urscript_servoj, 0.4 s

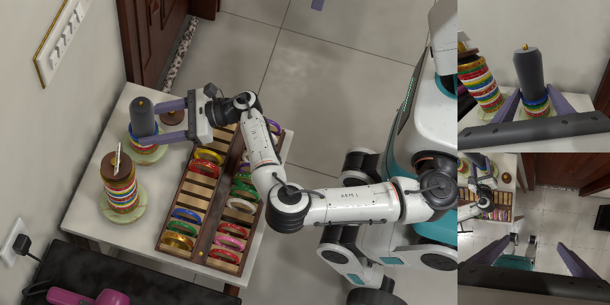R joints 150 12 -116 59 145 -113 45, 408 -109 397, 0 0 -100, 0 -100 0, 128. L joints 92 30 -106 91 20 -78 -79, 715 229 102, 87 35 -34, 38 -93 0, 70. Torso joints 216. Base. Camera 337 941 1531, 10 -45 -89, -94 -33 6
servoj([2.6261, 0.2182, -2.0193, 1.0383, 2.5325, -1.9737, 0.7825]) # right
rq_move(0) # right
servoj([1.6116, 0.5237, -1.8467, 1.5822, 0.3435, -1.3604, -1.3754]) # left
rq_move(116) # left
set_torso([0.216])
set_base([0.000, 0.000, 0.0000])

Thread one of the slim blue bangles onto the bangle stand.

servoj([1.6046, 0.5225, -1.8491, 1.5795, 0.3384, -1.3584, -1.3713]) # left
rq_move(82) # left
